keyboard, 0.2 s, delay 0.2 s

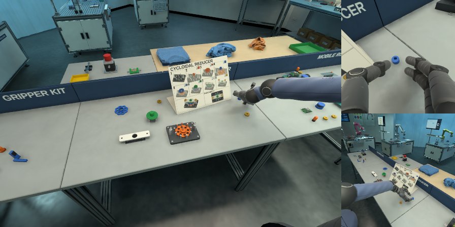R 483 694 862, 22 63 74, 89 19 -42, 34, tips 0 -29 176, 15 27 178, -15 27 178. Base. Head -13 44. Camera 748, 0 70 72, 100 1 0

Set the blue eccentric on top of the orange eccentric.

> d1 r2 w8 k5 e12 j11
